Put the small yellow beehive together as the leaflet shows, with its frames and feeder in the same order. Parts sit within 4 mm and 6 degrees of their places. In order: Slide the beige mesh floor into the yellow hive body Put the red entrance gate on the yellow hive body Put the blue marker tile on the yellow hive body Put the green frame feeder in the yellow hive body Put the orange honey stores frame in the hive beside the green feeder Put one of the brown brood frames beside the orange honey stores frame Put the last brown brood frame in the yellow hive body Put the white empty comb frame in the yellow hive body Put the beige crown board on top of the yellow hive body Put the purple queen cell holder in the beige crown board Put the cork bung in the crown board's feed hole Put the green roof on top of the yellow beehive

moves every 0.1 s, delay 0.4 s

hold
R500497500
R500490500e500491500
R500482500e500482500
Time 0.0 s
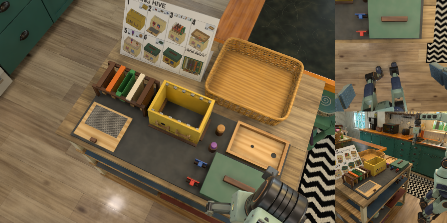C564 R544687269500600500598500482138e493619199

R500478500e500478500
R500478500e500479500
R500482500e500480500
R500490500e500486500
hold
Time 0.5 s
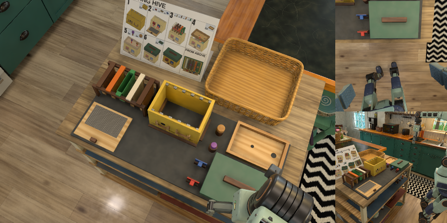C564 R544682269500600500598500482138e493616199

hold
hold
hold
R500500500
B501501500
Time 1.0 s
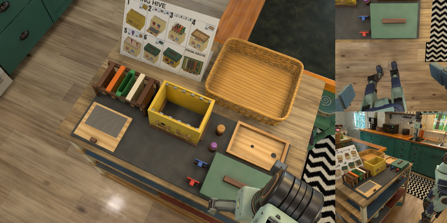C564 R544675269500600500598500482138e493607199

B502504500
B504508500
B507512500
B509516500
B511519500
B513523500
B515526501
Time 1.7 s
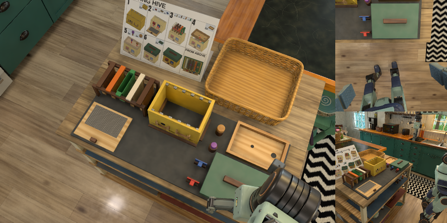C564 R543675270500600500598500482138e492607200

B516529501
B518531500
B519532500
B520534500
B520536500
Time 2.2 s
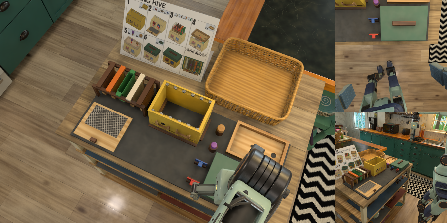C564 R533675279500600500598500482138e482607208

B521537501
B522537501
B522538500
B522538500
B521537500
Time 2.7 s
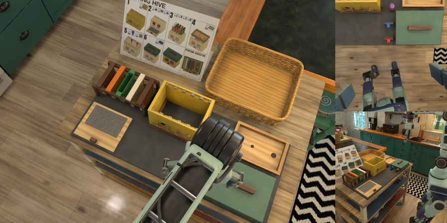C564 R516675293500600500598500482138e465607222

B521536501
B519535501
B518533500
B517530500
B516527500
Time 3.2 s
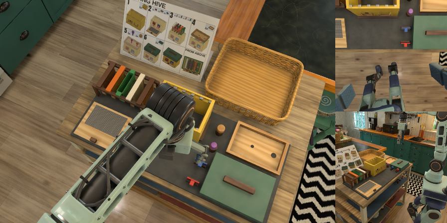C564 R498675308500600500598500482138e447607237

B515525500
B513522500
B511519500
B508514500
B506511500
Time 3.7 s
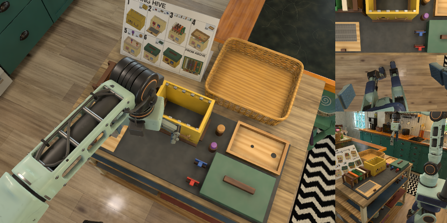C564 R482675321500600500598500482138e432607250

B504507501
hold
hold
hold
hold
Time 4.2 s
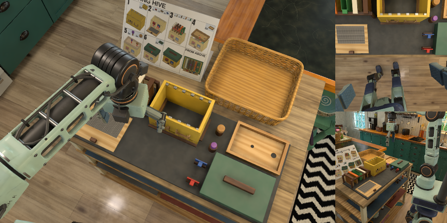C564 R474675328500600500598500482138e423607257

hold
R492513503501501500493
R484526506502502499484
R478534509502503499500
R475537509502504499485
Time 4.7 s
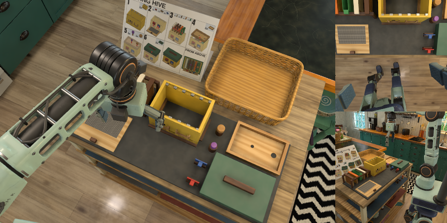C564 R473675329500600500598500482138e423607258

R474540510503504499500
R473541510504503499486
R474540510503503499500
R474540510503504499486
R474541510503504499500
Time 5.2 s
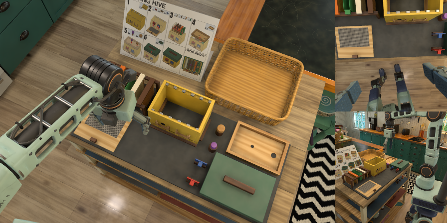C564 R465690332501600503597500478116e421607256

R474540509503503500487
R474540509504503500500
R475540510504504499487
R474540510503504499500
R473540510503503499487
